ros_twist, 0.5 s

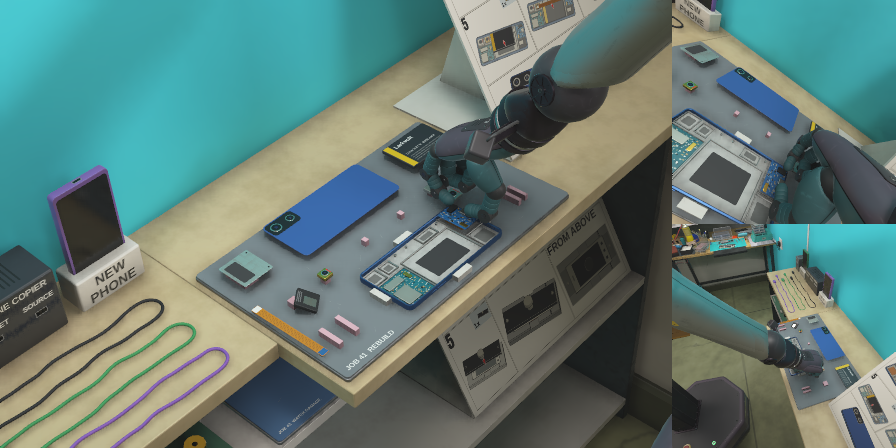R 609 -159 14, -1 6 -100, 100 9 -1, 8, tips 17 30 106, 18 63 108, 6 44 69, -10 41 61, -21 40 55. Camera -85 541 834, 61 -46 -64, -64 -76 -6

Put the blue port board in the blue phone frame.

twist: {linear: {x: 0.001, y: -0.002, z: -0.005}, angular: {x: 0.01, y: -0.01, z: -0.02}}
gripper: {position: 0.006}
thumb: {thumb_x: 0.000, thumb_y: 0.000, thumb_z: 0.000}
index: {index_x: 0.000, index_y: 0.000, index_z: 0.000}
middle: {middle_x: 0.000, middle_y: 0.000, middle_z: 0.000}
ring: {ring_x: 0.000, ring_y: 0.000, ring_z: 0.000}
little: {little_x: 0.000, little_y: 0.000, little_z: 0.000}
